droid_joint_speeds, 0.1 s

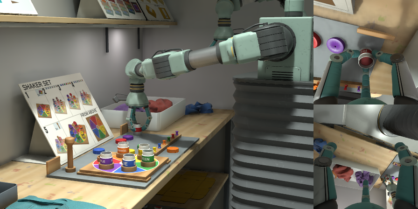R joints -27 133 28 115 -81 84 106, 408 -326 306, 0 0 -100, 0 100 0, 142, tips 0 -82 147, 71 41 147, -71 41 147. L joints 76 6 -85 47 -133 100 -27, 628 62 42, 0 0 -100, 79 -61 0, 32, tips 0 25 146, 20 -12 146, -21 -12 146. Torso joints 398. Base. Camera -368 1642 447, 49 -86 -16, -87 -50 0

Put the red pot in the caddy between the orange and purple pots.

[-0.01, 0.00, 0.00, 0.01, -0.01, -0.01, 0.01, 0.00, 0.000, 0.000, 0.000, 0.000, 0.000, 0.000, 0.000, 0.000, 0.000, 0.01, 0.19, 0.30, 0.36, -0.36, 0.38, -0.06, 0.88, 0.000, 0.000, 0.000, 0.000, 0.000, 0.000, 0.000, 0.000, 0.000, 0.005, 0.000, 0.000, 0.00]
